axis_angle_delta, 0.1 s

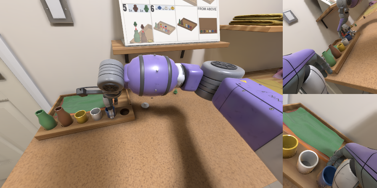R 556 12 51, -10 5 -99, 99 7 -10, 54, tips 15 12 124, 24 81 125, 7 81 125, -10 40 66. L 414 389 98, 24 -24 -94, -66 67 -34, 51, tips 15 -14 124, 21 -80 125, 4 -80 125, -13 -81 122. Base. Head -17 36. Camera 213 -26 374, 77 -24 -59, -29 -96 0

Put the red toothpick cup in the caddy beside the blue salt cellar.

right position: -0.1 0.0 0.5; rotation: -0.89 -0.46 0.00 0.7; gripper: 5.7; thumb: 0.0 -0.2 0.0; index: -0.1 0.3 0.0; middle: 0.0 0.3 0.0; ring: 0.0 0.0 0.0
left position: 0.0 0.0 0.0; gripper: 5.1; thumb: 0.0 0.0 0.0; index: 0.0 0.1 0.0; middle: 0.0 0.1 0.0; ring: 0.0 0.1 0.0
